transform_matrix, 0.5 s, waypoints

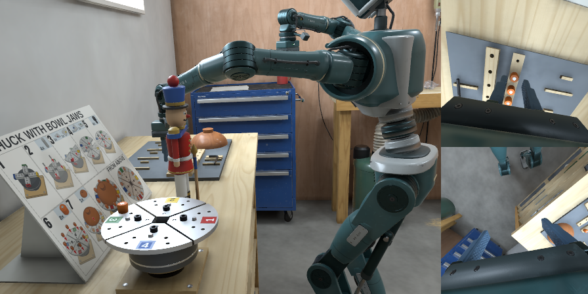R 402 -108 283, 0 0 -100, 0 100 0, 110. L 535 449 60, 1 1 -100, 87 50 1, 33. Base. Camera -305 1281 403, 59 -76 -26, -80 -60 -6
right matrix: -1.000 0.003 -0.001 0.402 0.003 1.000 0.001 -0.108 0.001 0.001 -1.000 0.283; gripper: 0.110
left matrix: -0.499 0.866 0.005 0.535 0.866 0.499 0.006 0.449 0.002 0.008 -1.000 0.060; gripper: 0.033
base: 0.000 0.000 0.000

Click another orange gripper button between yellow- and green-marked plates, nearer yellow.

left matrix: -0.498 0.867 0.005 0.533 0.867 0.498 0.005 0.451 0.002 0.007 -1.000 0.040
